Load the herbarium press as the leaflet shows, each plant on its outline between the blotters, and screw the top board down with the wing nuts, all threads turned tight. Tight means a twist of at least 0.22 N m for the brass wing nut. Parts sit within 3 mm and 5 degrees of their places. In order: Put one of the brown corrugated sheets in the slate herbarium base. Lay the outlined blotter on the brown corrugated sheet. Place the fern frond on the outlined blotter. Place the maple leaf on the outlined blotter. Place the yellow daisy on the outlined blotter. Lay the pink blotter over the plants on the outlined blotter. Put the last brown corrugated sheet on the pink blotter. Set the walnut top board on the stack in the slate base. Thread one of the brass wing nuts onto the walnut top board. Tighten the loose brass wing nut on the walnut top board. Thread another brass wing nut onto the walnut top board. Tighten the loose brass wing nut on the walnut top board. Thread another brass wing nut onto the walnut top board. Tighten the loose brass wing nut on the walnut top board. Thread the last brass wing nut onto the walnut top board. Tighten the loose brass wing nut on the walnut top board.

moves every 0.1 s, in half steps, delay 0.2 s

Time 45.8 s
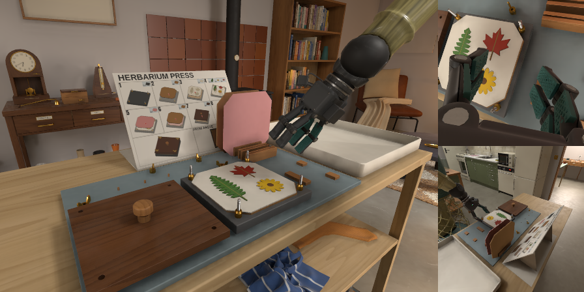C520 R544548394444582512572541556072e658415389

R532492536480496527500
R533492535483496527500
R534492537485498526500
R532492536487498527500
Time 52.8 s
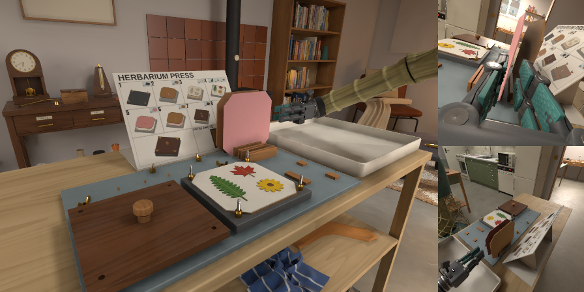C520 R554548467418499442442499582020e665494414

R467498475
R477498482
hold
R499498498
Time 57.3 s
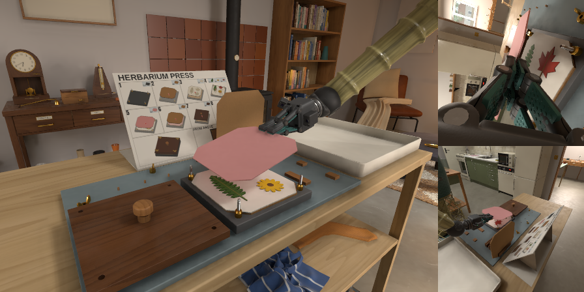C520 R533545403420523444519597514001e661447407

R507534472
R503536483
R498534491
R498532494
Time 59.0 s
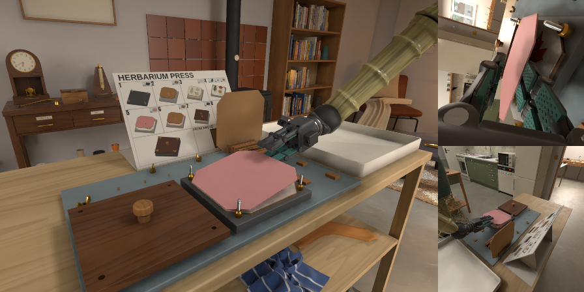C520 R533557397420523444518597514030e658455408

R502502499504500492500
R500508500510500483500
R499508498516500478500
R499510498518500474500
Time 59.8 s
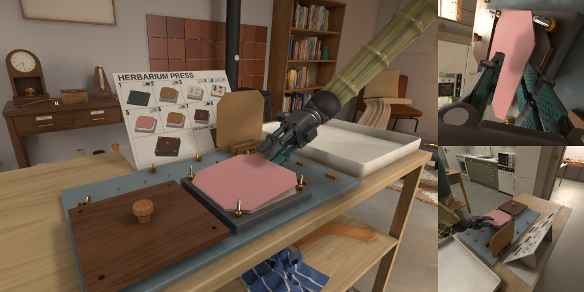C520 R533560397428548450539588528030e650442401

R543492531513496501500
R555482544521486525500
R565478551525482541500
R567474555529480546500
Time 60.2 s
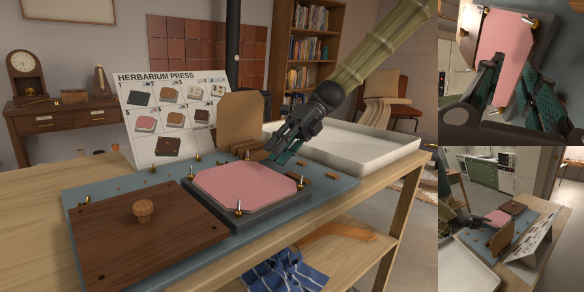C520 R540558402431556454542582538030e648433397

R565472551529480546500
R564472550528480544500e618558535
R564474550528480544500
R565474551528480544500
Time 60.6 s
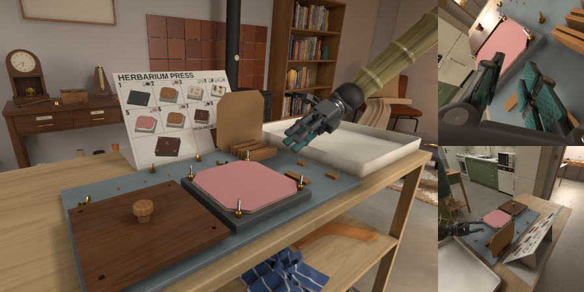C520 R554553414421541454506580560030e675442407

R561476552528480544500
R551478552528480544500
R536482556526482543500
R523486562524484539500
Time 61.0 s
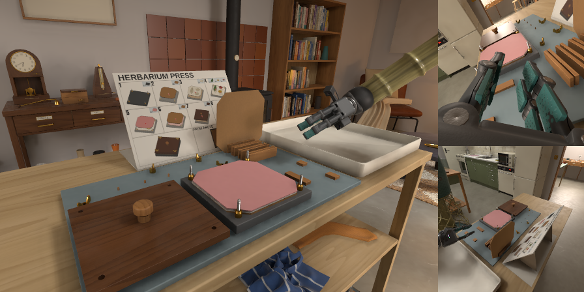C520 R568547426418524449471560574030e696455412

R507492570522488533500
R485496578520494527500
R467500584517498523500
R454506586515498521500
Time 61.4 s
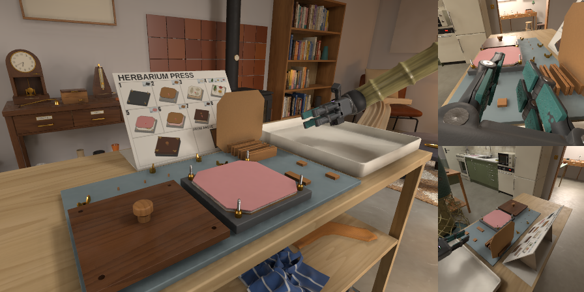C520 R573545441419511443450535579030e699466414

R445508587515498521500
R442508587515500521500
R448508575511502519500
R460506557509502516500
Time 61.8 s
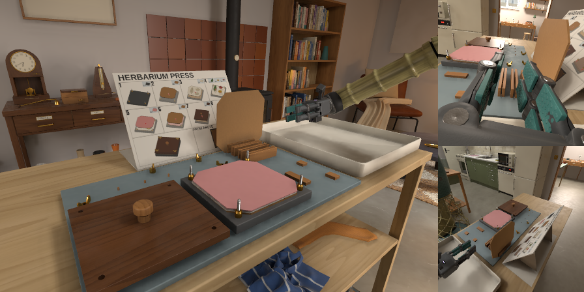C520 R563546461419505442443516581030e681479416

R468502544507502512500
R470502540507502510500
R470504534506500508500
R480502517502500506500
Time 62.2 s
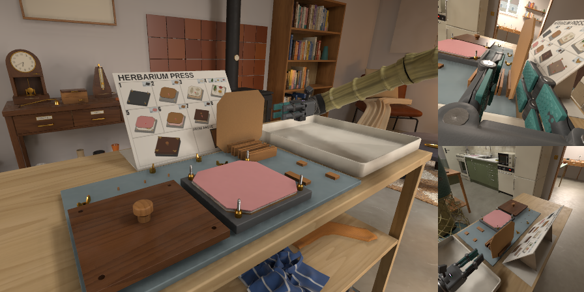C520 R556547474418501442442503582030e663496414

hold
hold
hold
hold
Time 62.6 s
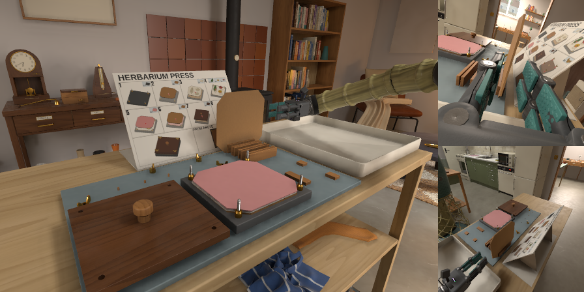C520 R553548477419499442442500581030e652507410

hold
R496498498
hold
R496500498
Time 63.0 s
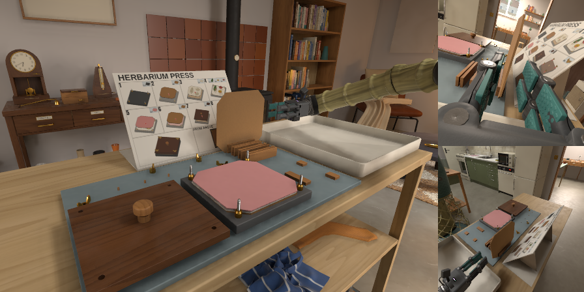C520 R553548477418499442442500582030e652507410

hold
hold
R498498497500500500490
R482498486
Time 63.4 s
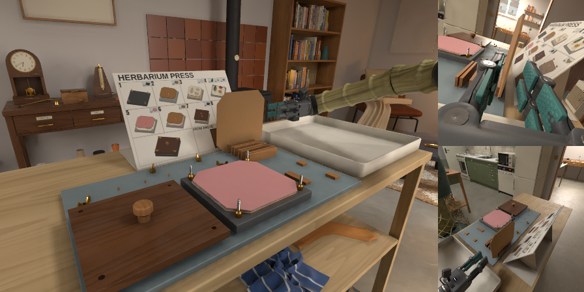C520 R552548477418499442442500582030e651508409

R465500473
R457500469
R461498471
R467498475
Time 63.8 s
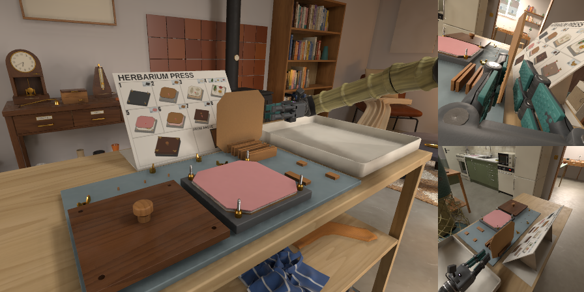C520 R547548474419499442442500581020e651506410

R473498480
R483498487
hold
hold
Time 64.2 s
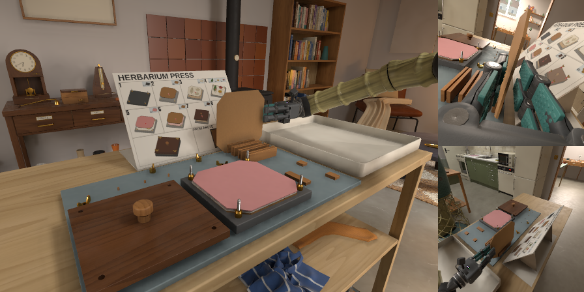C520 R541548469418499442442500582020e650502410

hold
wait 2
R502498499
hold
R502498499
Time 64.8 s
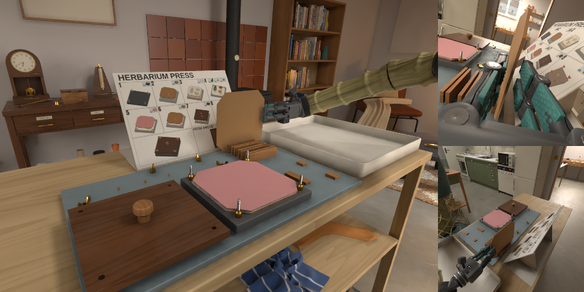C520 R540548469418499442442500582020e649502410

hold
hold
R499498498500500500480
hold
hold
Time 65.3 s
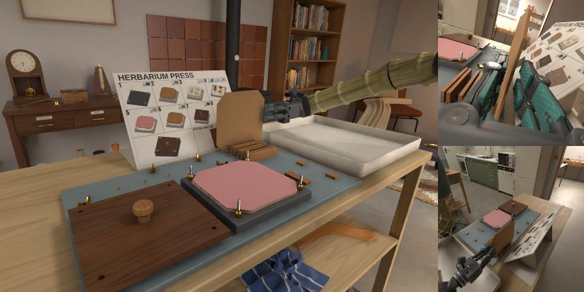C520 R541548469418499442442500582020e650502410

hold
R502482499
R502450499
R502416499
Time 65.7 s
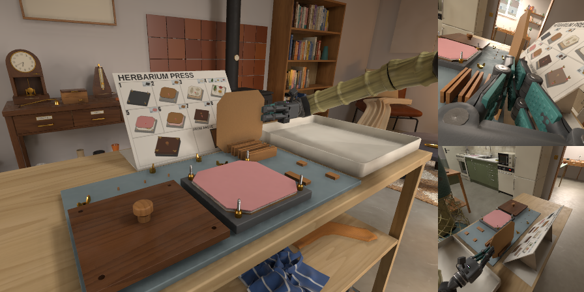C520 R541548469418499442442500582003e650502410

R500396497
R503406480495500494500
R509436448483500483500
R515462422471502474500
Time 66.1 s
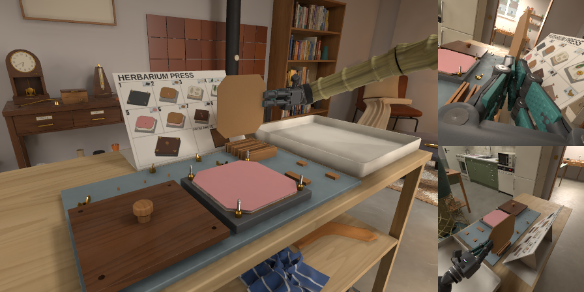C520 R541532469418499442442500582003e655489412

R518484407467500469500
R519498401464500467500
R515508402461500467500
R510514406464500467500
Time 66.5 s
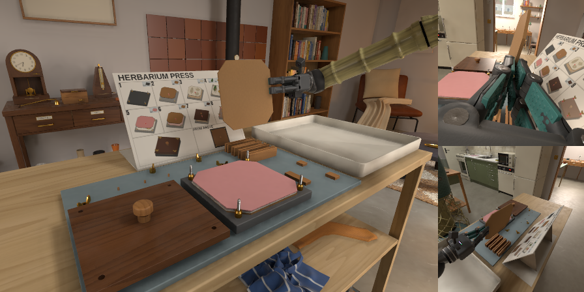C520 R544523454418502443446525580003e671469414

R500522413462502466500
R490526423461504464500
R482530431463506463500
R477532435463506463500
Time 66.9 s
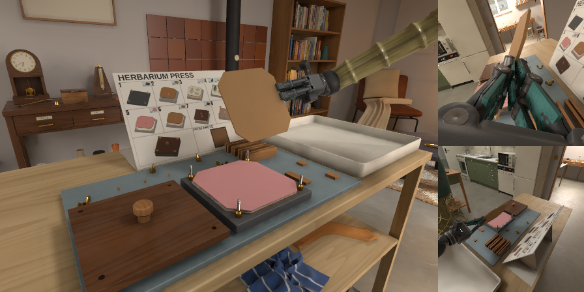C520 R546526433418506444458559568003e680458413

R474538437462506461500
R471538440462508461500
R471540440464508462500
R471540440464508462500
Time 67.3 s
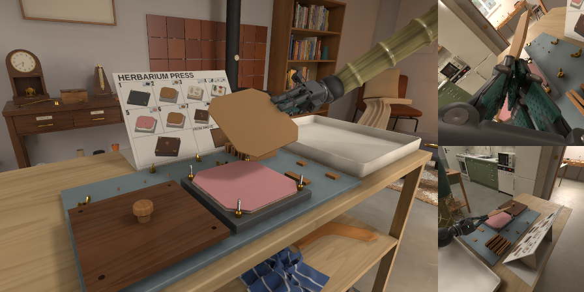C520 R541533419418513445482586548003e675452411

R471540440463508463500
R475534449469506468500
R487518472484504482500
hold
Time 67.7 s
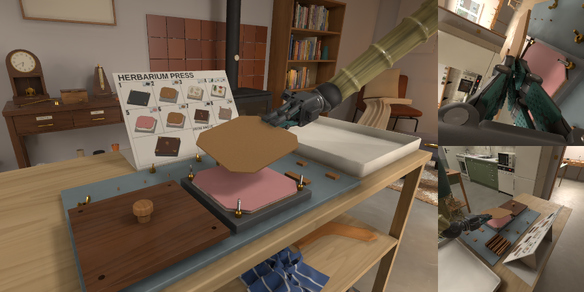C520 R535542406419521445511597521003e664448408

hold
hold
R502518479
R506536464
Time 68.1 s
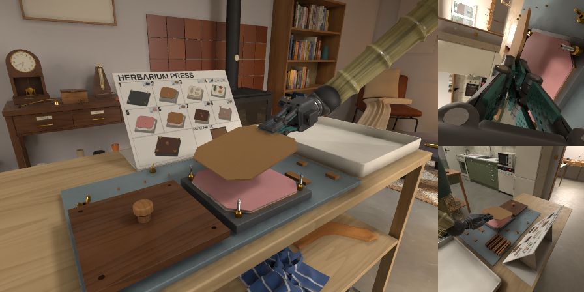C520 R533544403420524445519597514003e660447406

R504544472
R500540490
R496530495
R494516495
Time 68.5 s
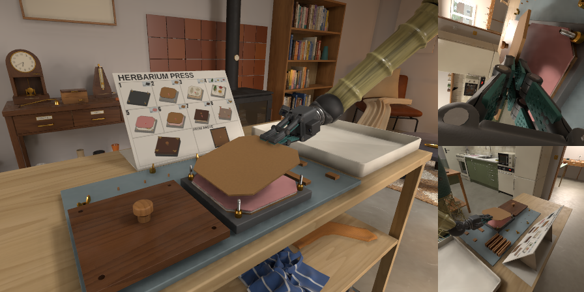C520 R534551397420524445519597514003e660450408

R496506495500500500500
hold
hold
hold
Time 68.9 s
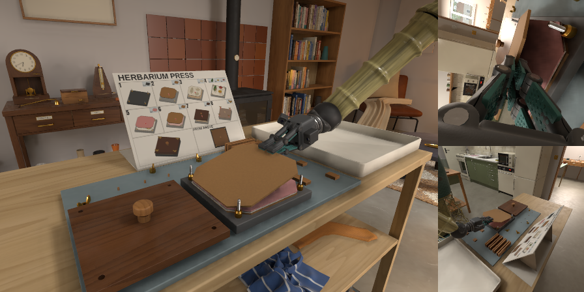C520 R533555397420524444519597514003e658454408

hold
R499498498500500500540
R499500498500500500540
R500500500500500500537
hold
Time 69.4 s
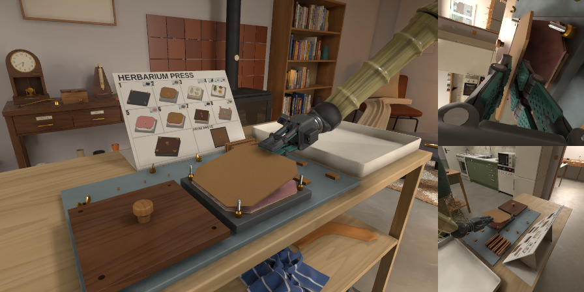C520 R533555397420524444519597514021e658454408

hold
hold
R498500497504500495500
R498504497511500485500
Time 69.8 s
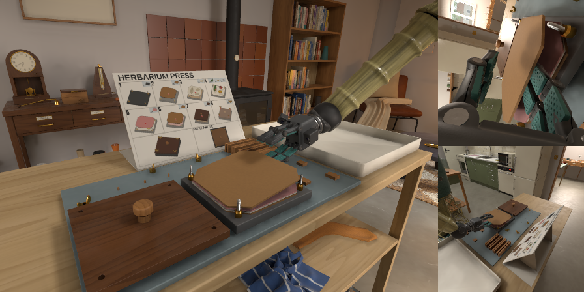C520 R533555397420524444519597514048e658454408

R496506495516500478500
R494504495518500474500
R496504495518500474500
R499502498518500474500
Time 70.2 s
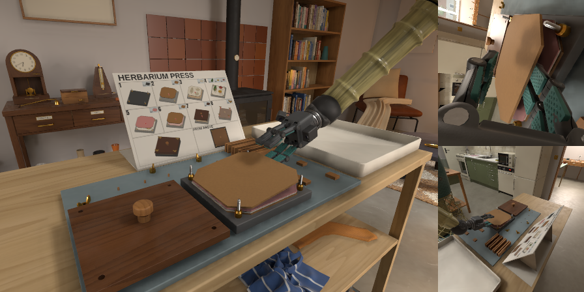C520 R532557396424538447531593522048e654447405

R509500508516500478500
R523498518511500485500
R522484513512504493500
R500460500523512501500
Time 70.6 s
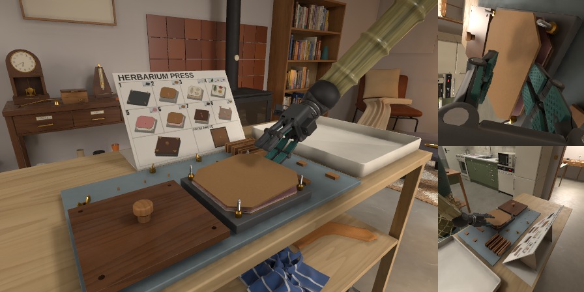C520 R534557397432556453546583533048e645434396

R482444486534518502500
R477440479539518499500
R475444479541514495500
R472456479541510492500
